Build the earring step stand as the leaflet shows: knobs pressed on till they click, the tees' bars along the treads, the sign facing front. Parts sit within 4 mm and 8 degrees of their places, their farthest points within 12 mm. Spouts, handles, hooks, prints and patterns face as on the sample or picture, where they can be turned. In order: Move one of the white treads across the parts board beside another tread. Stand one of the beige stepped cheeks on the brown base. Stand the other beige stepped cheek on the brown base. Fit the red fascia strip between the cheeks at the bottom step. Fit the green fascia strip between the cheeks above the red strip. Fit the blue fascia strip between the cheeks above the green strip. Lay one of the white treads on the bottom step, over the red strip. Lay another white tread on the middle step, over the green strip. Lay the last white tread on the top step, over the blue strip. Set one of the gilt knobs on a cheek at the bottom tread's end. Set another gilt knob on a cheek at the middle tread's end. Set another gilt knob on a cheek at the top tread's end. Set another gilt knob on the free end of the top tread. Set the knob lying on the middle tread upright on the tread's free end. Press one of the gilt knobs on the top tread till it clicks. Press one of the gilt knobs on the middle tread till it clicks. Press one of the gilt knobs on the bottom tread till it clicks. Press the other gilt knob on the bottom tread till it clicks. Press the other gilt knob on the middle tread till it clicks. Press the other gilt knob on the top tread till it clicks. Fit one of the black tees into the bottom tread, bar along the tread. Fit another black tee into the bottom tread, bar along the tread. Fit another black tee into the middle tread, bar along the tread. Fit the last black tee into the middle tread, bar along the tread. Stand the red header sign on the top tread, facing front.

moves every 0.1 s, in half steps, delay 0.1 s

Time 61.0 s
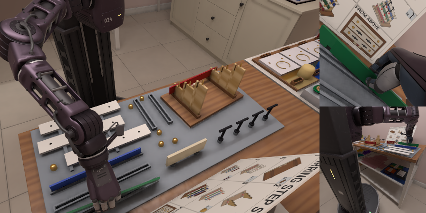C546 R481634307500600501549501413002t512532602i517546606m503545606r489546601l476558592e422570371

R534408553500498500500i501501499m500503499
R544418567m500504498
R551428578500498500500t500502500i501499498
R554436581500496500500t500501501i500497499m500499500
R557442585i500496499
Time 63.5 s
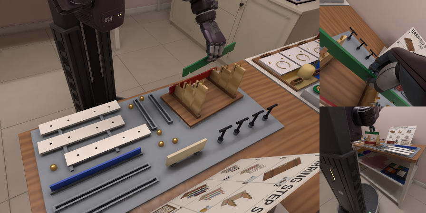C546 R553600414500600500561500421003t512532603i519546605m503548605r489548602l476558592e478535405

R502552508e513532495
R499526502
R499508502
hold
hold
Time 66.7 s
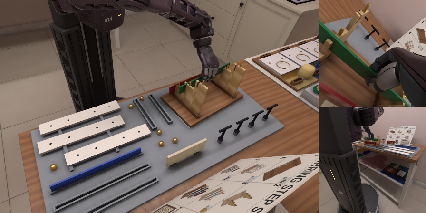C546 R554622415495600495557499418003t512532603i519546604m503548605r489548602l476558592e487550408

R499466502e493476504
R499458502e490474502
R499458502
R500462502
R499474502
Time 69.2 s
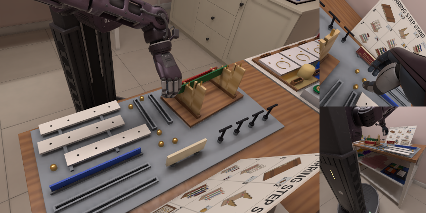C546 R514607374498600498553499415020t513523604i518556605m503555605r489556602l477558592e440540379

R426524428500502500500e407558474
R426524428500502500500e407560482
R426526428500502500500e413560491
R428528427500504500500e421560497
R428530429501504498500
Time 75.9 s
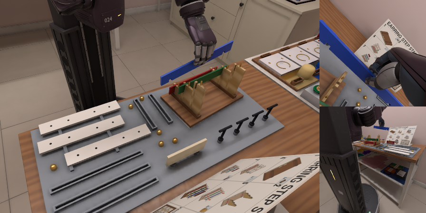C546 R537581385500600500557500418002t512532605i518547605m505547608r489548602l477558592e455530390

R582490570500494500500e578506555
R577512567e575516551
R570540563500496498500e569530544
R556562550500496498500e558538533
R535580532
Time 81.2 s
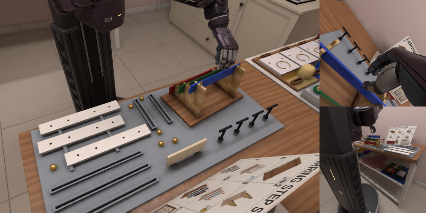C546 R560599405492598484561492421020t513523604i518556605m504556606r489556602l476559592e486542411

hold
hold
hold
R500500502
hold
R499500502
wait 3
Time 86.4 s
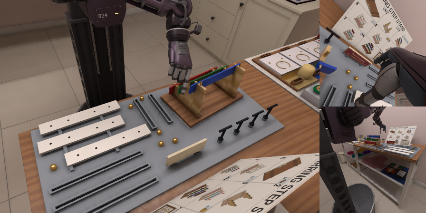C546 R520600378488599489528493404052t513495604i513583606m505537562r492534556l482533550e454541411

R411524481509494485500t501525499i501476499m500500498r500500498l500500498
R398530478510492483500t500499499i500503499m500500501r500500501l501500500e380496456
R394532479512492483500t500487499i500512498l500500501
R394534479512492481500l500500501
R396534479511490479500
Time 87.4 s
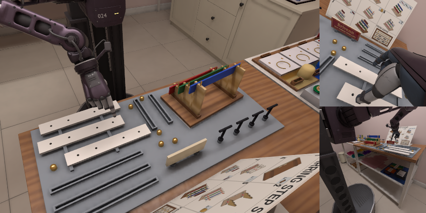C546 R468619367524596510542499409048t513497605i513580605m505537562r492534555l482533550e388555398

R406554478507494488500
R417562482506496490500e437546535
R431564487504496491500
R456556490502498493500
R481544497503498495500
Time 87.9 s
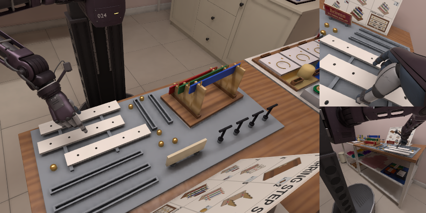C546 R447634362535592518547499411049t513497605i513580605m505537562r492534555l482533550e367569407

R496524501
R500508502
hold
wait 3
R504498501
hold
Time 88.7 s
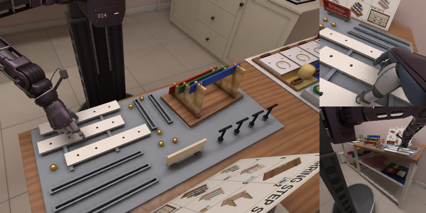C546 R445638362536591519547500412049t513497605i513580605m505537562r492534555l482533550e367571407

hold
hold
Rt505511500i505502500
Rt505524500
hold
hold
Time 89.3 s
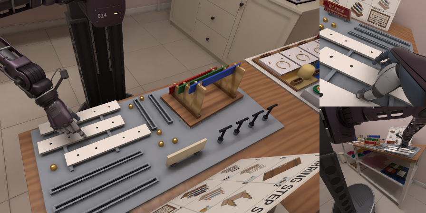C546 R446638362536591519547500412038t517508605i517582605m505537562r492534555l482533550e367571407

hold
hold
hold
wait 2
R504506499
R505512497
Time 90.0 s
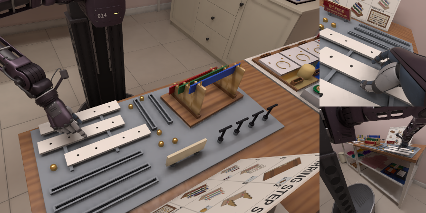C546 R446638362536591519547500412025t518522605i518582605m505537562r492534555l482533550e367571407

R505514497
R502512501
R501514504
R500516502500500500500
R502510501
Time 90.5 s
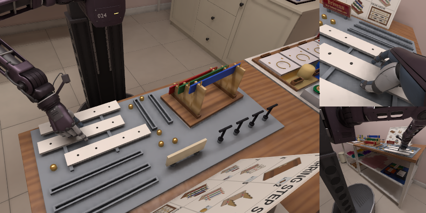C546 R446642361536591519547500412025t518522605i518582605m505537562r492534555l482533550e369572406

hold
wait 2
Rt500504500i500498500
Rt499508500
Rt499508500i500498500
Rt499510499i500498500
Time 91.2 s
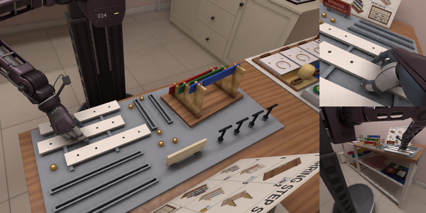C546 R446643361536591519547500412021t518525605i518580605m505537562r492534555l482533550e369573405

Rt499513497i500497500
Rt499512497i500496501
Rt501512497
Rt502509497
Rt501506498
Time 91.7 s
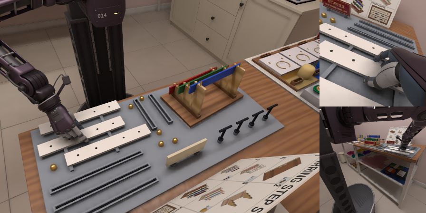C546 R446643361536591519547500412016t516532605i518585605m505537562r492534555l482533550e369573405

Rt501503499
hold
hold
R503478503
R508456506
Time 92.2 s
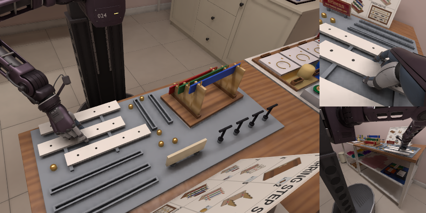C546 R446643361536591519547500412017t517531605i518584605m505537562r492534555l482533550e369573405

R530436519500498500500
R554430536
R574434549500498500500
R586444555500496500500
R591456559
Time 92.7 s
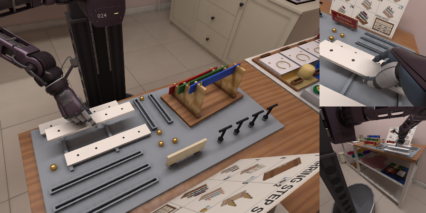C546 R456628368536591520548500412017t517530605i518583605m505537562r492534555l482533550e370569405

R594462561500496500500e560482468
R594466563500496500500e570478468
R594470563502496500500e579482470
R594472563501496498500e586484474
R594474563500496498500
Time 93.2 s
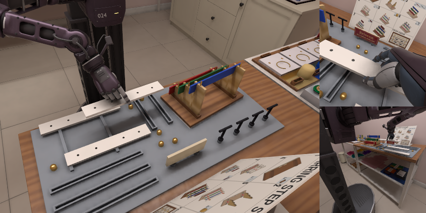C546 R480619383535591521551501414017t517530605i518583605m505537562r492534555l482533550e387564397

R596476562500496500500
R594478563500496500500
R594480563e604484496
R594480563500496500500
R596482562500496500500
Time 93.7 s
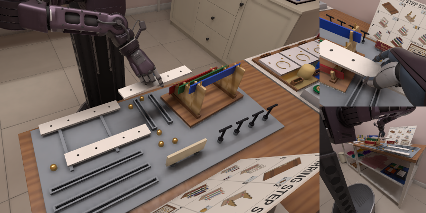C546 R506613400534591523554501416017t517530605i518583605m505537562r492534555l482533550e413560393

R597484564500496498500
R597488564500496498500e604492527
R595492565500496500500e604492536
R592502563e599500541
R582512556500498498500
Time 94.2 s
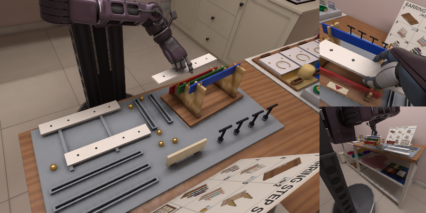C546 R531609416533591524557501418017t517530605i518583605m505537562r492534555l482533550e441558399

R555524538
R528530522
R508520506
R500506502
hold
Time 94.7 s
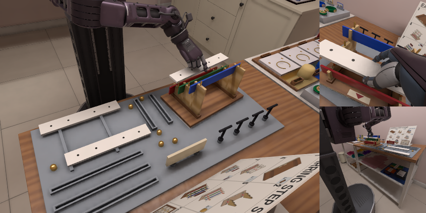C546 R544615425533591524558501418017t517530605i518583605m505537562r492534555l482533550e455562405

hold
hold
hold
R498500500
hold
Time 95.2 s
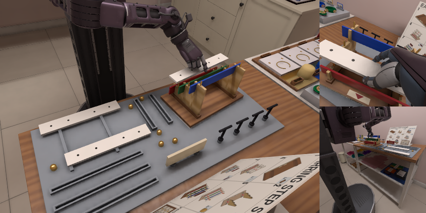C546 R544615424534591524558501418017t517530605i518583605m505537562r492534555l482533550e455563405

hold
R499498502
hold
R499500504499500502500
R500506506499500504500
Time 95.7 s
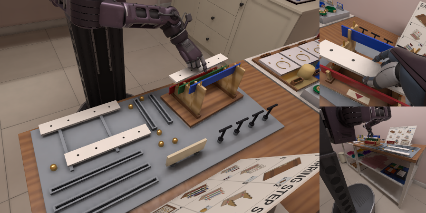C546 R544615424534591524558501418017t517530605i518583605m505537562r492534555l482533550e455563405

R498512509
R498520507500502502500
R499524504
R502526501
R502526500
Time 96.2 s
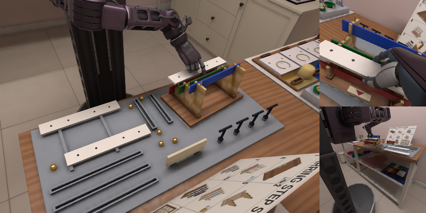C546 R543619425531592524557502418017t517530605i518583605m505537562r492534555l482533550e456565405

R502524500
R500524500e502508501
R500524502
R500520502
R499512502
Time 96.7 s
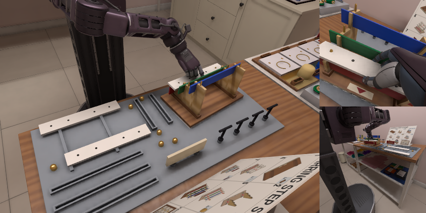C546 R544626425531592524557502418017t517530605i518583605m505537562r492534555l482533550e457568405

hold
hold
hold
R500498502t500501500i500497501
R500494502t499500500i499500500
R499478502499500502500t500498500i500502500
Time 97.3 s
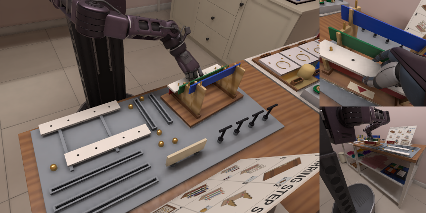C546 R544627425531592524557502418018t517530605i518584605m505537562r492534555l482533550e457570406

R496458501t501496500i501504500
R484434496497500505500t500484499i500507498
R466420488496502507500t498467499i497506498e470438489
R442426475494502508500t496471499i496505498e452436481
R423444466494502508500i495501500e432446474
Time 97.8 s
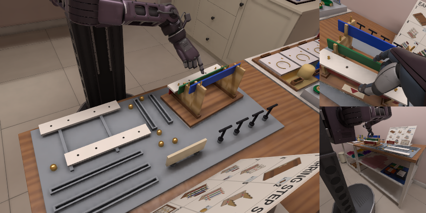C546 R539613423528594521556502417045t516507606i517591603m505537562r492534555l482533550e454561404

R410466461494502510500i497498500e423462472
R403484460493502512500t499498500e419472473
R401498459493502512500t499499500e417484475
R401506459492502510500i500499500e412488479
R403514459494502510500i500497501
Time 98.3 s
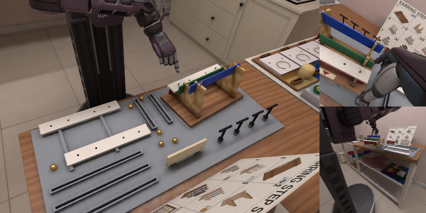C546 R514607412520597515554502416054t513495605i513586605m505537562r492534555l482533550e434551398

R403518460494502510500
R403524460496502509500
R406526462496502509500e410512496
R408528461494502510500e412512502
R410526461494502508500e411514508
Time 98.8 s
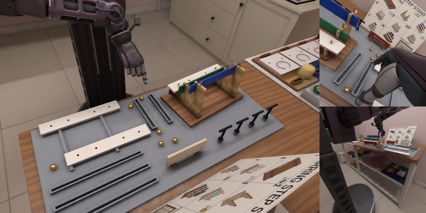C546 R488613400513599510553502415052t513495605i513583606m505537562r492534555l482533550e409553394

R407528460494502508500
R408530461494502510500
R408534461494502510500
R408536463494502510500
R410538463494502510500e424526534
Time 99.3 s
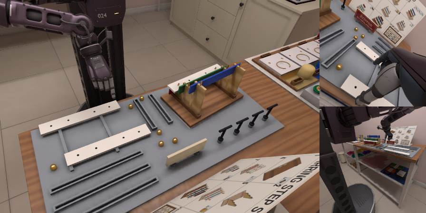C546 R463621389506600505551501414052t513495605i513583606m505537562r492534555l482533550e385559398

R412542462494502510500e429528537
R421546466496502507500e433534536
R431552470497502505500e443544535
R456548482497500503500e468528520
R480538493e490520509
